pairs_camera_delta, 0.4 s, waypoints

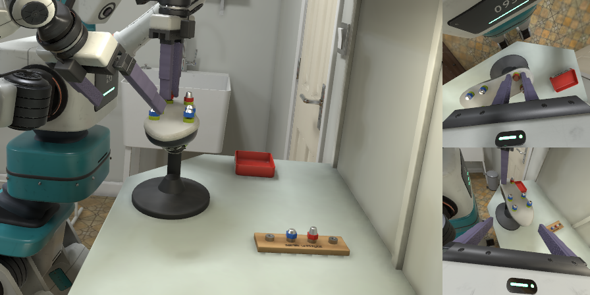R -165 -81 954, 37 47 80, 87 14 -47, 128. L -114 -120 1200, -8 96 27, 34 -23 91, 28. Base. Camera 450, 8 -96 -28

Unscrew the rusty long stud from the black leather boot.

R: position x=+0 y=+0 z=+0 | L: position x=+0 y=+0 z=+0 rotation rx=-3.8 ry=+47.1 rz=+13.4 | base forward=+0 left=+0 turn_left=+0.0
